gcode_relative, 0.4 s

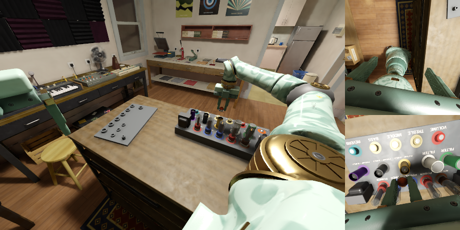R 310 -662 193, 0 0 -100, -94 -33 0, 24. L 409 13 375, 0 0 -100, 0 -100 0, 110. Base. Head -47 35. Camera 108 -56 550, 56 -60 -57, -73 -68 0

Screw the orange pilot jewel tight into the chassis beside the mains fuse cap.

T1 G91 G1 X-54.0 Y-35.3 Z-7.3 A0.1 B0.1 C32.6 S0.4
